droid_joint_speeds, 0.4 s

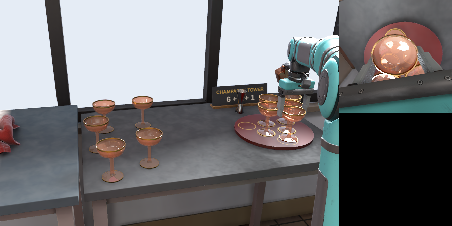R joints 47 8 91 0 80 -22, 524 -498 129, 0 0 -100, 42 91 0, 82. Camera -122 536 600, 74 -55 -39, -59 -80 1

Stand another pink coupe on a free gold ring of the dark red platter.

[0.00, 0.00, 0.02, 0.00, -0.02, 0.00, 0.27]
